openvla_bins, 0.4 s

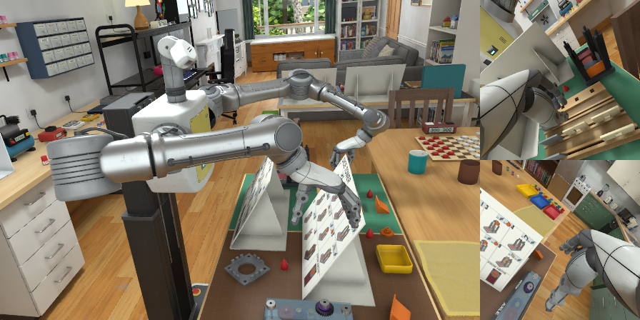R 180 125 767, 8 91 40, 99 -4 -11, 104, tips 9 -10 133, 25 112 135, 6 113 135, -11 113 131. L 415 33 1434, -1 91 40, 100 2 -3, 13, tips 16 -36 134, 26 -65 136, 7 -65 136, -11 -44 71. Base. Camera 769, -8 -91 -40

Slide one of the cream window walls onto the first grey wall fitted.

128 128 128 128 128 128 255 128 128 128 128 128 128 128 128 128 128 128 128 139 157 136 130 145 137 31 128 128 128 128 128 128 128 128 128 128 128 128 128 128 128
